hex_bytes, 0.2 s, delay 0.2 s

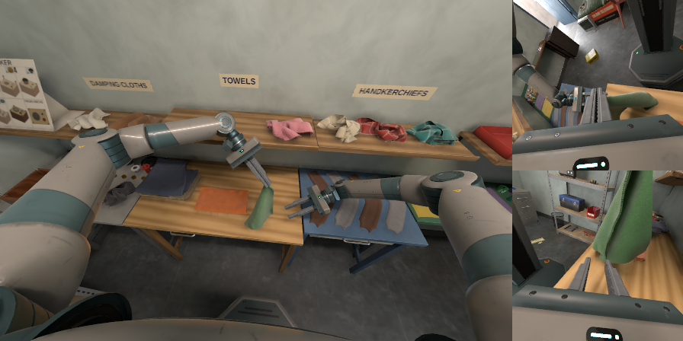R 154 719 390, -88 44 -18, -22 -3 98, 35. L 41 503 394, 59 67 -45, -80 52 -28, 2. Base. Camera 1607, 0 74 67, 100 0 0

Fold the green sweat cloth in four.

81084F8D383C8027C4BA3800800800800800800FFF800800800
